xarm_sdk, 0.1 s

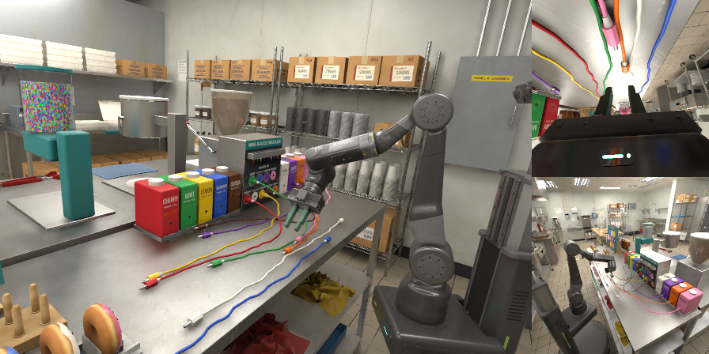R 481 -44 81, 39 59 -71, -83 55 0, 27. Base. Camera 508 891 471, 7 -97 -25, -99 -9 7
arm.set_servo_cartesian([480.8, -43.8, 80.9, -179.6, 45.0, -123.2])
arm.set_gripper_position(211)
base.move(0.0, 0.0, 0.0)

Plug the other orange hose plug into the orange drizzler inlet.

arm.set_servo_cartesian([483.8, -22.9, 79.9, -179.7, 45.0, -120.4])
base.move(-0.1, 0.0, 0.0)
